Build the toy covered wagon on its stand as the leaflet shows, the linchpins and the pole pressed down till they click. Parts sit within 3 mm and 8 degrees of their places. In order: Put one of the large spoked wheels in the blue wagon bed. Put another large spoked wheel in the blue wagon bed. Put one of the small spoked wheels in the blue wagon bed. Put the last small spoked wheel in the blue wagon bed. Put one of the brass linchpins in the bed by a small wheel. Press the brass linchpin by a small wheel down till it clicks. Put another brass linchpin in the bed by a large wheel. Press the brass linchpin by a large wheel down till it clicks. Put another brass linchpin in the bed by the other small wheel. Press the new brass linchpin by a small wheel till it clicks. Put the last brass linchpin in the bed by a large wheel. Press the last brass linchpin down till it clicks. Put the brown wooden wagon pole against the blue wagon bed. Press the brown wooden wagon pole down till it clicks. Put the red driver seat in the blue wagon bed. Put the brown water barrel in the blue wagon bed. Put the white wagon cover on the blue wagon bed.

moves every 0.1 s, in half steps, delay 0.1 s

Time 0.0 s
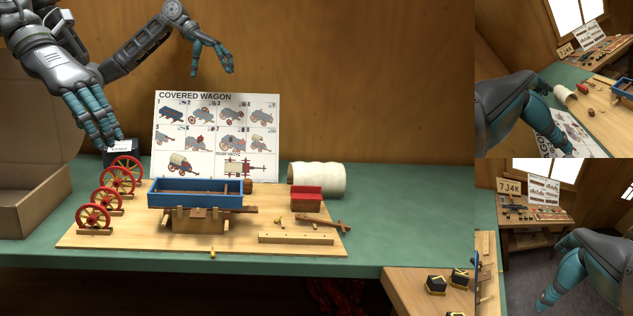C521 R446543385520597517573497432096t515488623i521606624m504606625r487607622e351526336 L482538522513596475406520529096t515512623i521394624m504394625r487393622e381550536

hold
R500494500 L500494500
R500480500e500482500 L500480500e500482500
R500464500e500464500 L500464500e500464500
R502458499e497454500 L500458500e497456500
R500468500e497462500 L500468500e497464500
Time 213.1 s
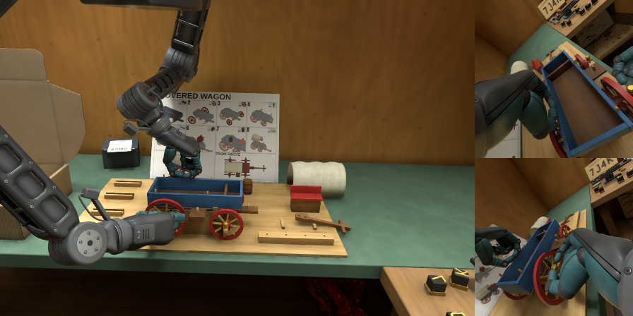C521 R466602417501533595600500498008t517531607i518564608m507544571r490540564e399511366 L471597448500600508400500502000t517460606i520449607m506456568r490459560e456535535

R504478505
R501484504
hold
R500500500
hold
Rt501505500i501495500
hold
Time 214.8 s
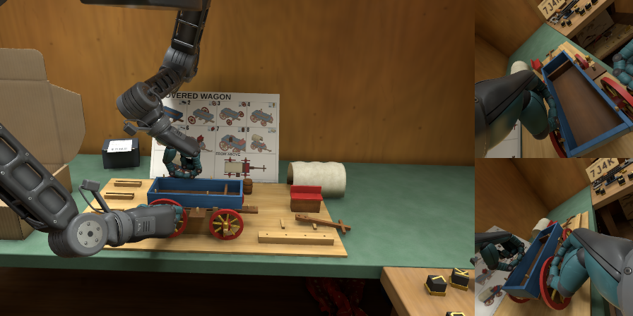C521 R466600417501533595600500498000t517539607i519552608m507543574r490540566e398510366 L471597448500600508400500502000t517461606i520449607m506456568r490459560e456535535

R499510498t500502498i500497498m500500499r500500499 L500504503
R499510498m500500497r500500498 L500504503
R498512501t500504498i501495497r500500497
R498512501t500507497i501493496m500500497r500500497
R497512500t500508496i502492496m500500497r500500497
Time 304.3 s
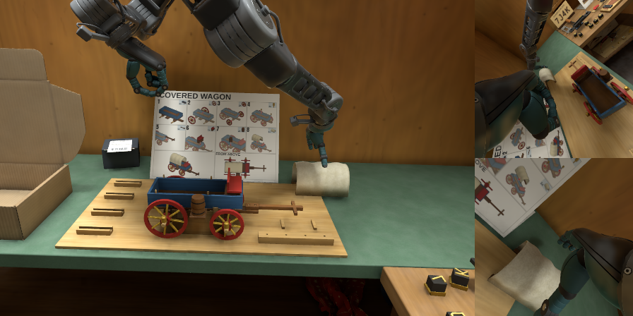C521 R565593491524597502498498600096t515474615i521620615m504620617r487621613e504505408 L450547455500598518400500502000t517460606i520449607m507456568r490459560e426502539

R503500503
hold
hold
R499500498
Li500501499
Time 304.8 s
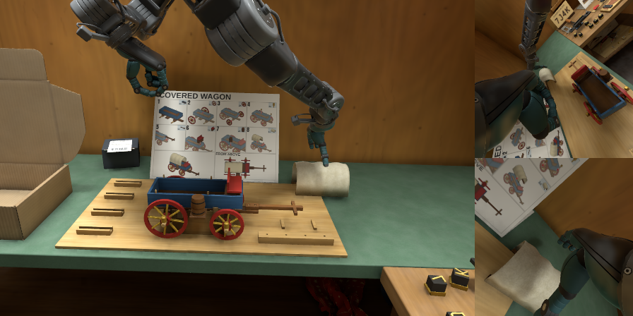C521 R566593492524597502498498600096t515474615i521620615m504620617r487621613e504505409 L450547455500598518400499502000t517460606i520449607m507456568r490459560e426502539

hold
L500502500
R500510500e500510500 L500510500e500510500
R500526500e500526500 L500526500e500526500
R500544500e500540503 L500542500e500540500
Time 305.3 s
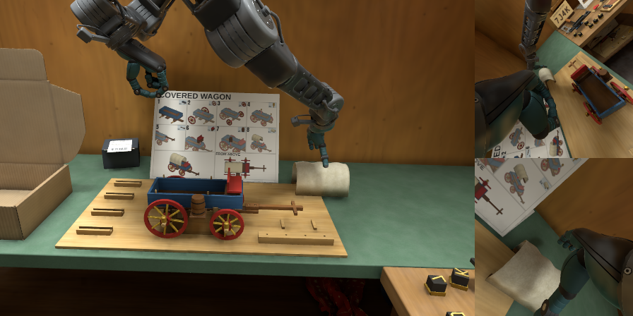C521 R566596492524597502498498600096t515474615i521620615m504620617r487621613e504507409 L451549455500598518400499502000t517460605i519449607m507456568r490459560e426505539

R500552500e498544507 L500552500e501546502
R500552500e498544510 L500552500e503546500
R500546500e500542506 L500548500e501544502
R501538502e502542499 L500538500e500542500
R500526500e504538486 L500524500e497536500
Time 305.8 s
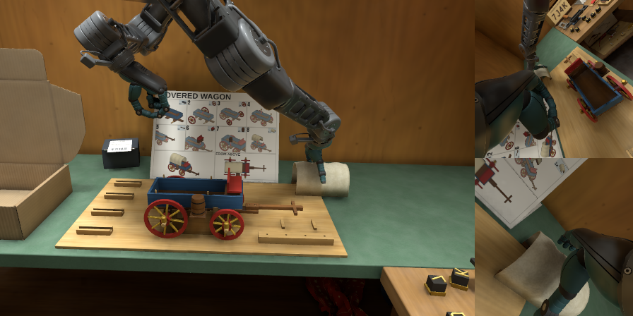C521 R566608492524597502498498600096t515474615i521620615m504620617r487621613e503519410 L451562455500598518400499502000t517460605i519449607m507456568r490459560e427516539

R500510500
hold
hold
hold
L500502500
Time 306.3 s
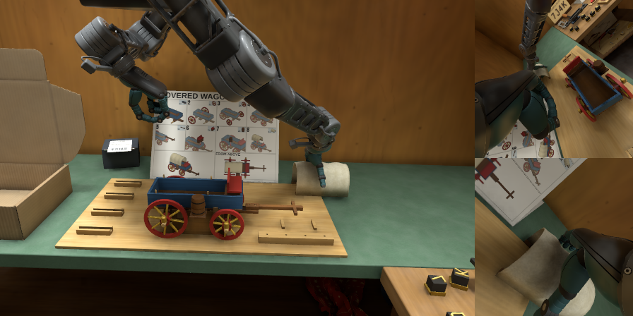C521 R566610492524597502498498600096t515474615i521620615m504620617r487621613e504521408 L450563455500598518400499502000t517460605i519449607m507456568r490459560e426519539

Rt500504502i500495503m500494503r500495503
R501502502497502500500t500505503m500494504
R503504503494504500500i500496503r500496503
R504504505494504500500i500497502m500497502r500497503
R503506503494504500500i500497502
R503504503494504500500t500501501
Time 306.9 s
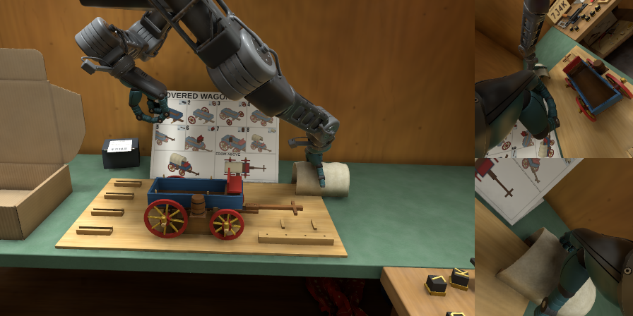C521 R566610492524597498500502600096t515479618i521614619m504614621r487615617e504520411 L451563455500598518400500502000t517460605i519449607m507456568r490459560e426519539

R501504502494502500500t500501500i500499500m500499500
Rt500499499i500500501
R500500500t501501500
Rt500503502i500498502m500496503r500494503
Ri500493504
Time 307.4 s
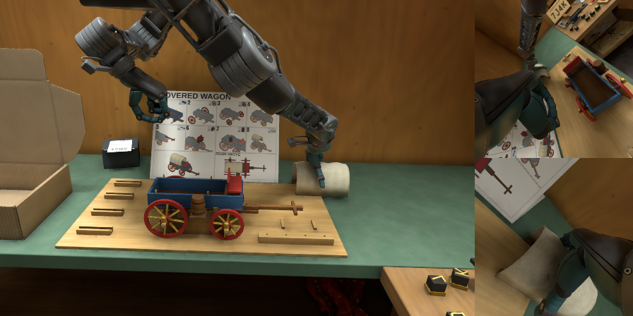C521 R566611492524597495502505600096t515480618i521613620m504613621r487614618e505520412 L451563455500598518400499502000t517460605i519449607m507456568r490459560e426519539

Rt500504503i500492504m500496503r500494503
Rt500504503i500493503m500495502r500495501
Rt500505502i500498500m500495501r500495501
R500502497t500507503m500495501
Rt501504501m500495500r500494500
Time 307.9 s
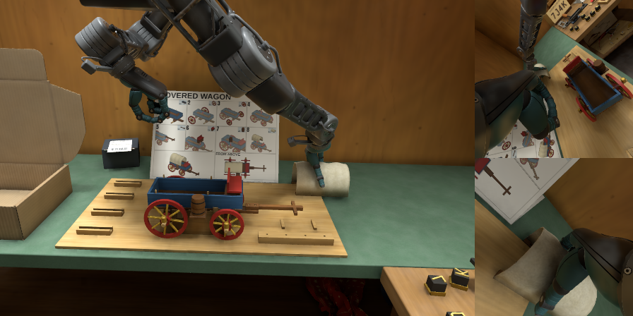C521 R566611493524597495502504600096t515483621i521607624m504605625r487605621e505520412 L451563455500598518400499502000t517460605i519449607m507456568r490459560e426519539

Rm500494500
Rt501508503i500497501m500499500
Rt500517506i500494502r500499500
Rm500500501r500498501
Rt500515505m500498501
Rt500512503m500497500
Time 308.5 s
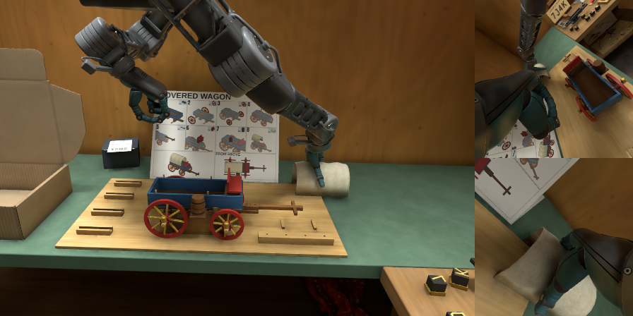C521 R566611493524597495501505600096t515485622i521607623m504604625r487602621e505520412 L451563455500598518400499502000t517460605i519449607m507456568r490459560e426519539

hold
Li501502500
Rt500510503i500493502
Rt500511504m500497501
R499500496t500513504i500492503
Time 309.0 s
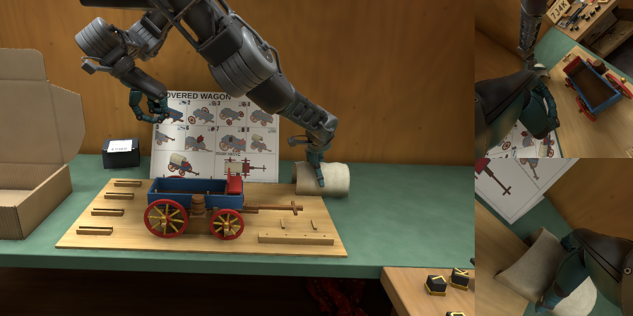C521 R566611493524597496502504600096t515486622i521607624m504603625r487602622e505520412 L451563455500598518400500502000t517460605i520449608m507456568r490459560e426519539

R499496496
R497494497
R496490498
R495486497i500494502m500495500r500497501
R495482497
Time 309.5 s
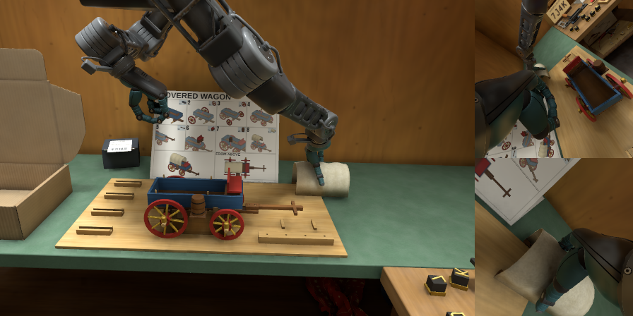C521 R566609492524597495502505600096t514489623i521605625m504604626r487601622e505520409 L451563455500598518400499502000t517460606i520449608m507456568r490459560e426519539

R497482497t500513503i499492502m500492500r500497500
R497488497t500513503i499492502m500492500r501500500
R499496498t499512502i500491502m500492500
Rt500509502i500493502r500499500
Rt500503501i500498501m500496501r500501500
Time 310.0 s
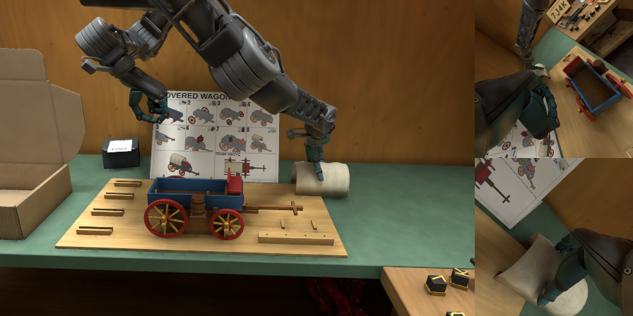C521 R565605492524597495501505600090t514495625i521601626m504600625r488600622e505520406 L451563455500598518400499502000t517460606i520449608m507456568r490459560e426519539

hold
Rm500497501r500501500
R500504500
Rr500501500
R500502500
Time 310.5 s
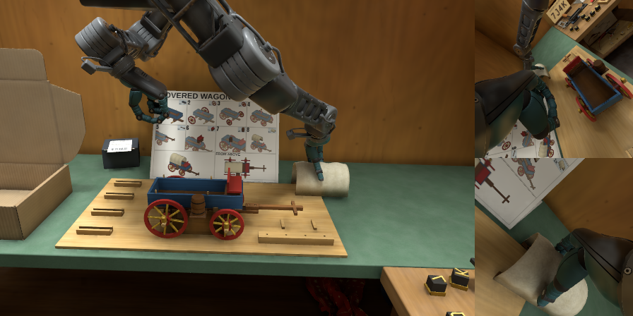C521 R565605492524597495501504600091t514494625i521601626m504599626r488601622e505520407 L451563455500598518400499502000t517460606i520449608m507456568r490459560e426519539

hold
R500502500
R500500500r500501500
R500498500
R500496500
R500494500r500501500
R500494500
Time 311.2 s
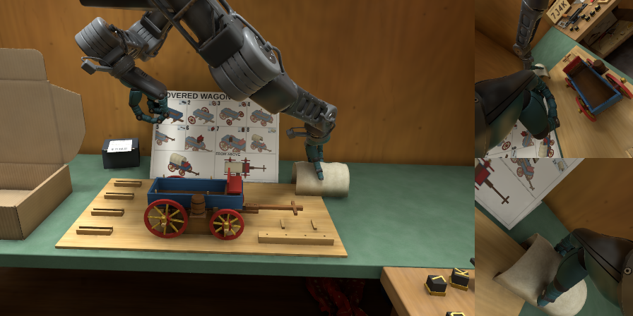C521 R565605492524597495501505600089t514495625i521600626m504598626r488602622e506520406 L451563455500598518400499502000t517460606i520449608m507456568r490459560e426519539

R500494500i501500500
Rr500501500
hold
Ri500499500m500501499
Rr500501500
Rm500501500
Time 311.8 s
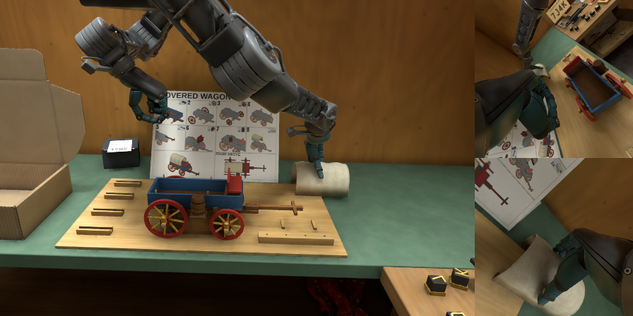C521 R565604492524597495501505600086t514497626i521597627m504598625r488603622e506520406 L451563455500598518400499502000t517460606i520449608m507456568r490459560e426519539

R500500500t500501500i500501500m500500501
R500498500t500499500i500503500m500500501
R500502500t500497499i500505498m500502500r500503499
R502508499t500495499i500506498m500505500r500505498
R501516502501500502500t500484494i500516493m500517494r500512493
R501520502t500483493i500519491r500510495
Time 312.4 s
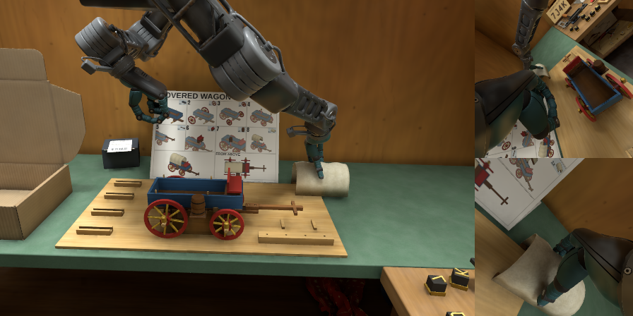C521 R565605492524597495501505600093t514493625i521600626m504602626r488607621e506520407 L451563455500598518400499502000t517460606i520449608m507456568r490459560e426519539

R504524502i500514492m500512494r500507496
R504526502r500503499
R504526502i500502498r500501499 Li500502499
R503524503502502499500t501498499i500501499
R501516502t501499499
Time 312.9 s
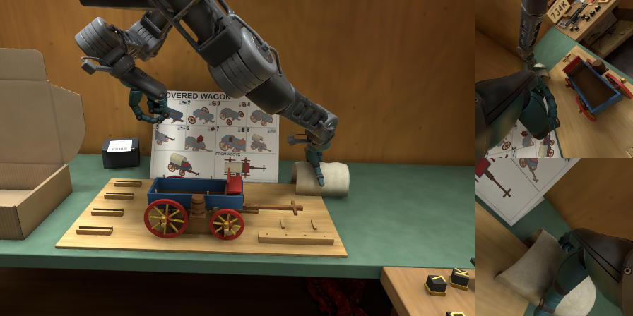C521 R566611493523597496502504600096t514478618i521616618m504616619r488616616e504520414 L451563455500598518400500502000t517460606i520449608m507456568r490459560e426519539

R500508500500500500500
hold
Rt500505503i500496503m500495503r500496503
hold
Rt500507503i500495503m500495503r500496503
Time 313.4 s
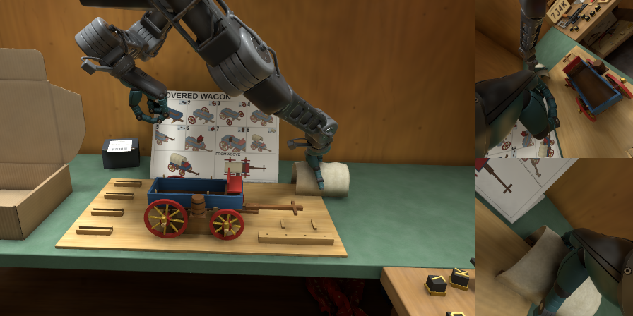C521 R566613493524597496502504600096t515479619i521614620m504614621r488615617e504520415 L451563455500598518400499502000t517460606i520449608m507456568r490459560e426519539

Rt500503501i500493504m500495503r500495503
Ri500494503m500495503r500495503 Li500501499
Ri500496502r500494503
Ri500499500m500495501r500494501
Rm500495500r500494500
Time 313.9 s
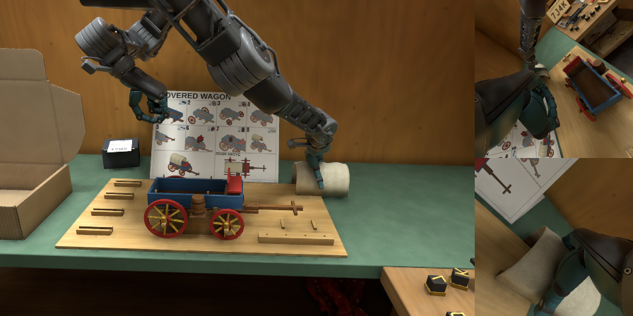C521 R566612493524597496502503600096t515481620i521608623m504607625r488607622e504520415 L451563455500598518400500502000t517460605i520449607m507456568r490459560e426519539

Rm500495500r500495500
Rm500494500r500495500
Rm500494500r500494500
Rm500494500
Rt500508502i500494502m500499500r500499500
Rt500515504i500491503m500497501r500498501
Rt500521505i500488504m500495501r500497501
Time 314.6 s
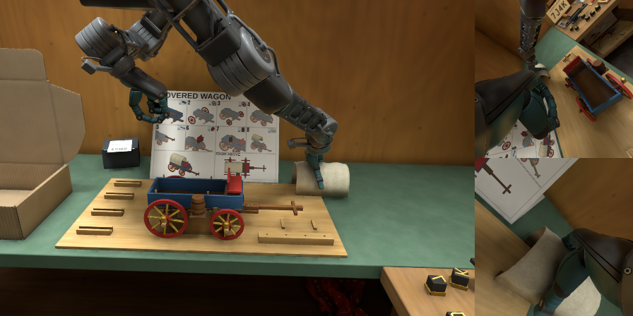C521 R566612493523597496502503600096t515484621i521607624m504601625r488600621e504520415 L451563455500598518400500502000t517460605i520449607m507456568r490459560e426519539

Rm500494501r500496501
Rt499518504
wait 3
R499500498
R499498498
R499496498
R497492500
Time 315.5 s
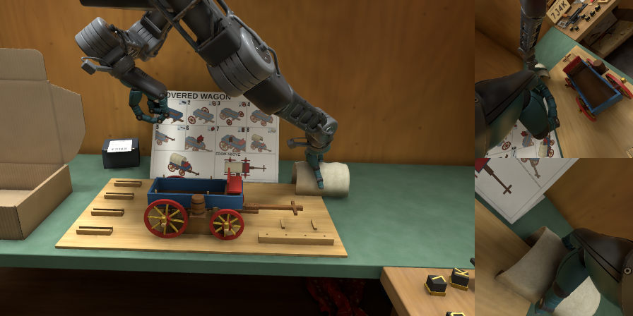C521 R566612493523597496502504600096t515485621i521606624m504601625r488600622e504520414 L451563455500598518400500502000t517460605i520449607m507456568r490459560e426519539

R498488501
R498484501
R497484500
R497490500
hold
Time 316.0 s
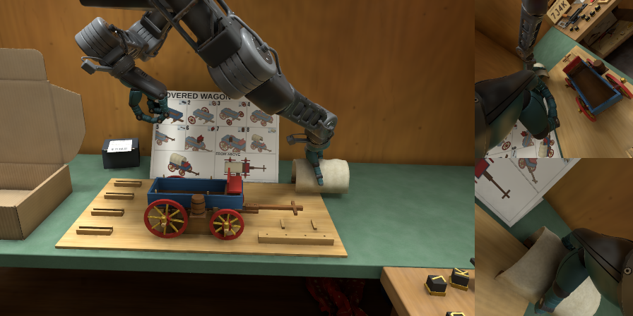C521 R565609493524597496502504600096t515485621i521606624m504601625r488600622e504520410 L451563455500598518400499502000t517460605i520449607m507456568r490459560e426519539

Rt498516503m501493500
hold
R500498500 L500498500
R500490500e505488496 L500490500e500490500
R500474500e504472499 L500474500e500474500
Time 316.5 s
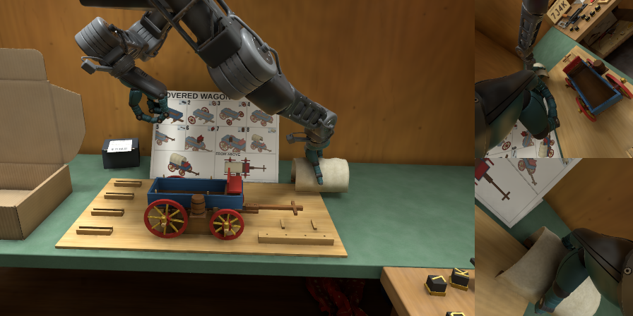C521 R565608493524597496502504600096t515486621i521606624m504601625r488600622e505520410 L450562455500598518400500502000t517460605i520449607m507456568r490459560e426518539

R503456500e503458497 L500458500e500460500
R500448500e502456493 L500448500e497454500
R500448500e502456490 L500448500e497454500
R499454498e500458497 L500454500e499456498
R500462500e498458504 L500464500e503458500
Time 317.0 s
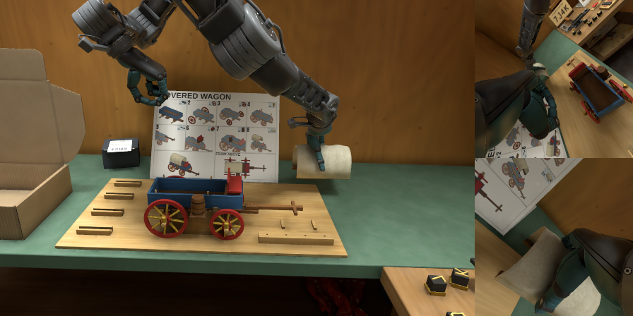C521 R566596493524597496502504600096t515486621i521606624m504601625r488600622e505509408 L450550455500598517400499502000t517460605i520449607m507456568r490459560e426507539

R500476500e496462511 L500476500e503464500
R500490500e497478508 Le503480500
hold
hold
hold
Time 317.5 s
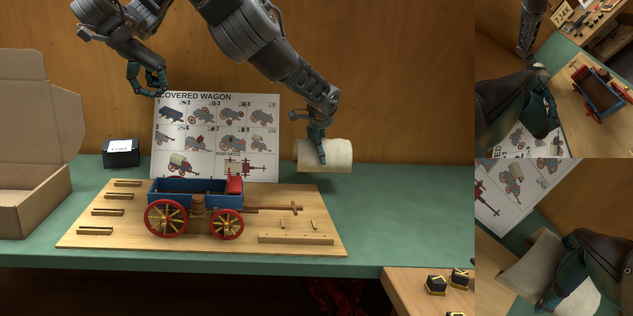C521 R565593493524597496502504600096t515486621i521606624m504601625r488600622e505504410 L451547455500598518400500502000t517460605i520449607m507456568r490459560e426502539

hold
R484486490501500502500
R466472479503500500500
R444456464503500500500
R431446457 Li500502499
R424440453504500502500
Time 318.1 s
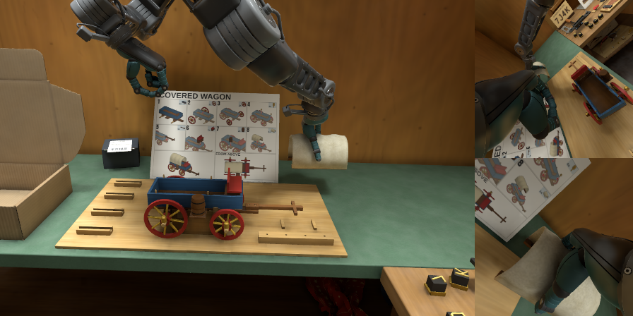C521 R557586488524597497502502600096t515486621i521606624m504601625r488600622e502507392 L451547455500598517400499502000t517460605i520449607m507456568r490459560e426502539

R420442451t498514503i499490503r501495501
R415446449503500503500
R414452448504500502500
R410464446
R406478444503500503500
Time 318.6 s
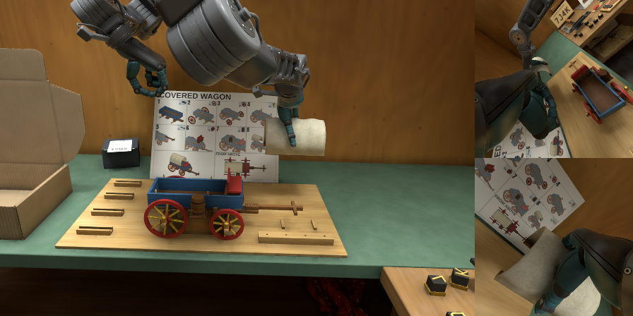C521 R536572474523597500502499600096t515485621i521606624m504601625r488600622e490508368 L451547455500598517400499502000t517460606i520449607m507456568r490459560e426502539

R403490447503500503500
R403496444504500502500e435488432
R402500445
R403500444503498500500
R402500445504498502500 Li500501499
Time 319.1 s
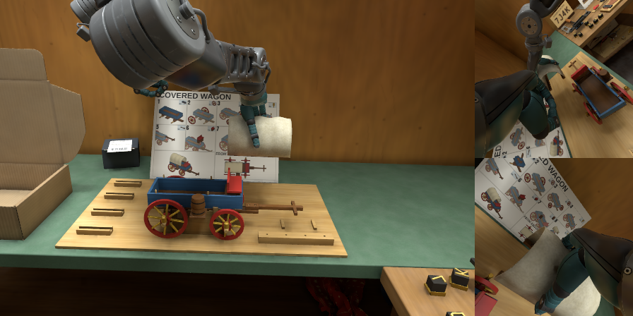C521 R511570460523597502502497600096t515485621i521606624m504601625r488600622e472505350 L451547455500598517400499502000t517460606i520449607m507456568r490459560e426502539

R403500444
R403500444503500503500
R402500445
R403500444503500500500
R406502447503500500500
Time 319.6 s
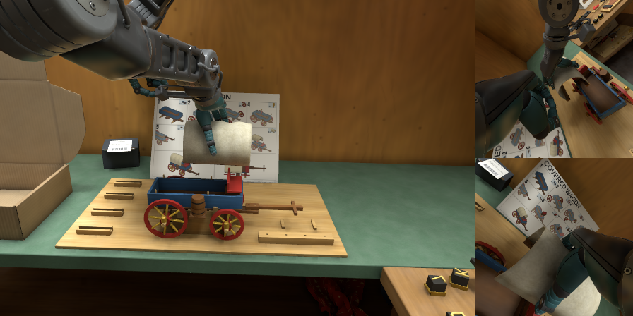C521 R486570446522597505502494600096t515485621i521606624m504601625r488600622e451495336 L451547455500598517400499502000t517460605i519449607m507456568r490459560e426502539

R422516457503500500500
R444532469501498502500
R471542485501498502500
R492540494
R500526500i500491503m500493501
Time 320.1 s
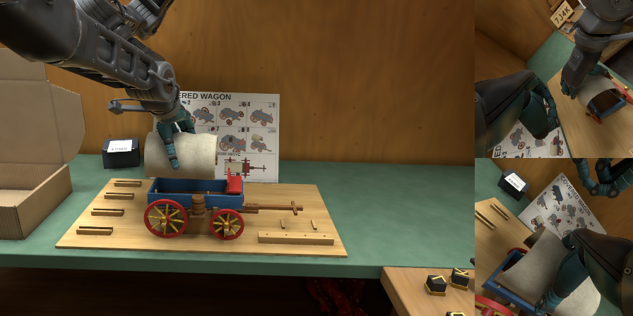C521 R471576437521597507501492600096t515485621i521606624m504601625r488600622e443490333 L450547455500598518400499502000t517460605i519449607m507456568r490459560e426502539

hold
hold
hold
R503504500499500498500
R504510502497502497500
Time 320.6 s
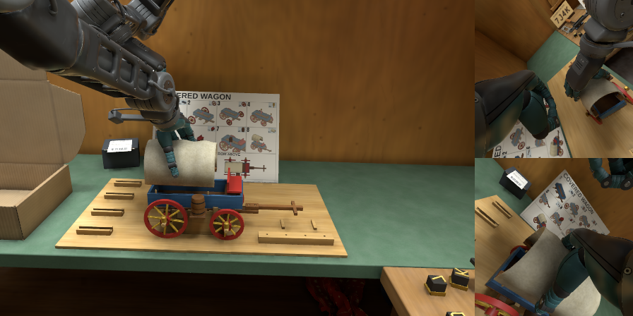C521 R471579437522597507501493600096t515485621i521606624m504601626r488600622e443491333 L451547455500598518400499502000t517460605i519449607m507456568r490459560e426502539

R504512502496502498500
R503512500496502498500
R504508499497500497500
hold
hold
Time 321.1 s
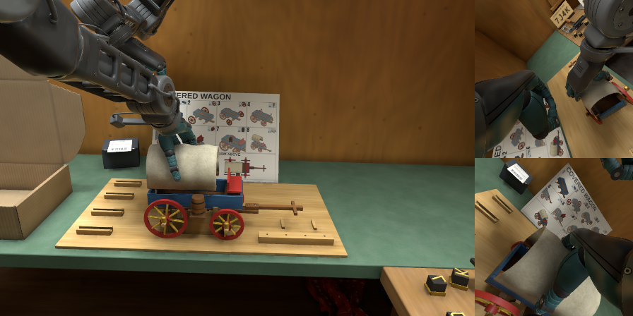C521 R472581437524597504502495600096t515485621i521606624m504601626r488600622e442492335 L451547455500598518400499502000t517460605i519449607m507456568r490459560e426502539

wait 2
R497502500
hold
R500504500
R501504502
hold
R500502500
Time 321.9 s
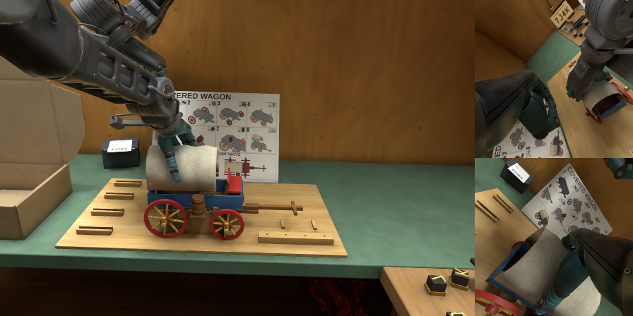C521 R472582437524597504502495600096t515485621i521606624m504601626r488600622e442493335 L451547455500598518400500502000t517460605i519449607m507456568r490459560e426502539

hold
R499502498501500502500
hold
R499502498t499513503r500495501
R500502500
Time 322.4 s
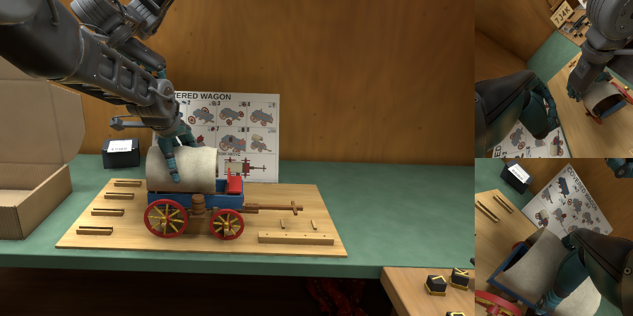C521 R472583437523597505502495600096t515485621i521606624m504601626r488600622e442493335 L451547455500598518400500502000t517460605i519449607m507456568r490459560e426502539

R501506502
R501508502
R500508500
R500506500
hold
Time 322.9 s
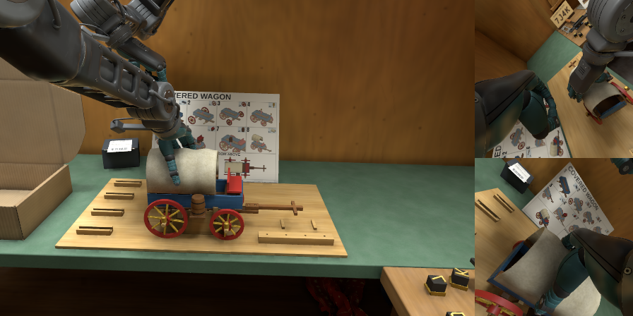C521 R472584437523597505502495600096t515485621i521606624m504601626r488600622e442494336 L451547455500598518400499502000t517460605i519449607m507456568r490459560e426502539

R500500500
hold
Rt499508502i500495502m500496500r500497501
Rt500501500i500499500m500499500r500499500
Rt500498499i500502499m500502500r500502500
Rt500496497i500505497m500504500r500504500
Rt500495497i500509495m500512496r500512496
Rt500493495i500511493m500513494r500513495
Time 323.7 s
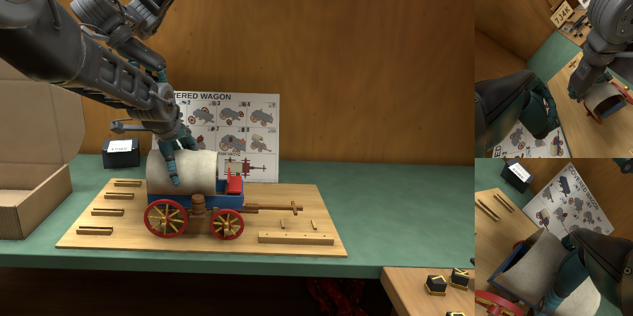C521 R472584437523597505502495600096t516481619i521609623m504606625r488605621e442494336 L450547455500598518400499502000t517460605i519449607m507456568r490459560e426502539

Rt499497498i500511493r500511495
Rt499500500i500505497
R500492500t502502501i500499500 L497498500t501499500i500501500m500500501
R502474499t499502501 L490498501t500507502i499491501m500500502r500501502
R504454499t502500500 L484498500t499518502i497479501m500499503r500501504
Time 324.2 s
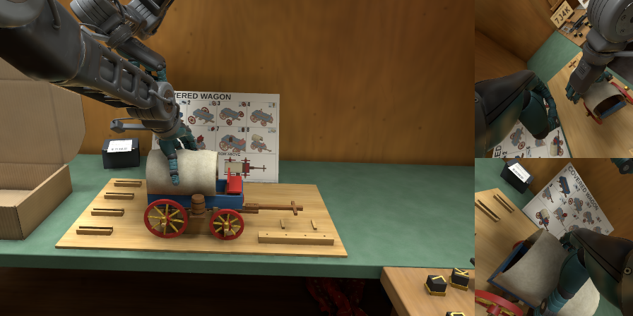C521 R472582437523597505502495600096t516479618i521616619m504615620r488616617e442493335 L450547455500598517400500502000t517461606i519447608m507456569r490459561e426502539

R506442498t501500500 L482498500t498522501i497476500m499499503r500501505
R510438496t500499500 L482496500t499516500i498482499m499501505
R519436494500504500500t499500500 L482496500t500509500m500501504
R536440487500508500500 L483496499t501503500
R564450473502512499500 L483496499t500501499
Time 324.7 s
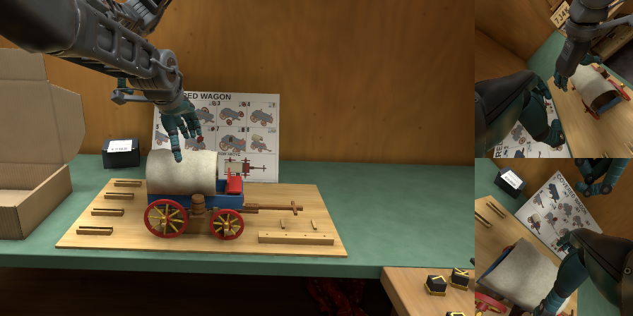C521 R476566436523597504504495600096t516479618i521615619m504615620r488616617e443486330 L445546455500598518400500502029t516483607i516423607m506456574r490460566e425501539

R587460463502516496500 L483496499t500500499
R599464461503518495500 L482498500
R597462462505520496500 L482498500
R597462462505520496500 L482496500
R596464461503520497500 L486496499
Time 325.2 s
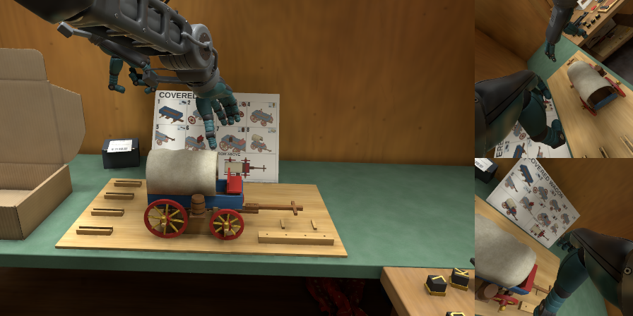C521 R500556426527596503520491598096t515479618i521615619m504615620r488616617e448478325 L440545455500598517400500502029t516483607i516423607m506456574r490460566e423499539

R593466464503518497500 L492498499
R584468466503516497500
R565476475502512496500
R544484483500510497500
R520494493
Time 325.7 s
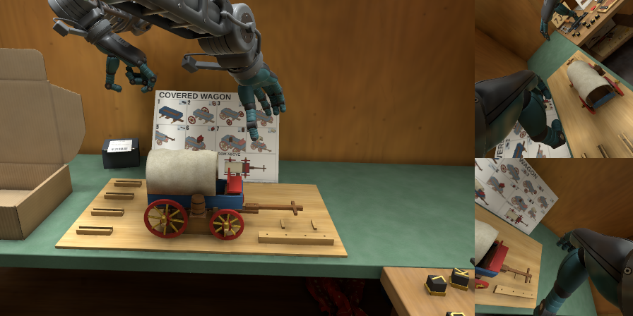C521 R519549419529596502532489594096t515479618i521615619m504615620r488616617e452475324 L439545455500598517400500502029t516483607i516423607m506456574r490460566e423499538

R506498498
hold
hold
hold
hold
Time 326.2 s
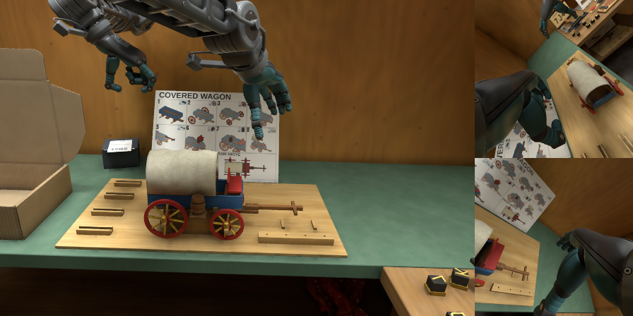C521 R520548418529596501533489594096t515479618i521615619m504615620r488616617e453475324 L439545455500598518400500502029t516483607i516423607m506456574r490460566e423499538

hold
hold
hold
hold
hold
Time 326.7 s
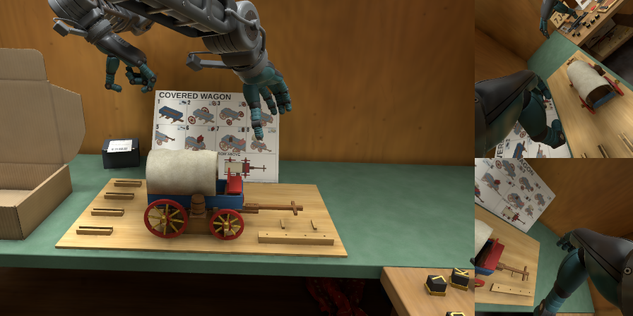C521 R519548418529596501533489594096t515479618i521615619m504615620r488616617e452475324 L439545455500598518400500502029t516483607i516423607m506456574r490460566e423499538

done
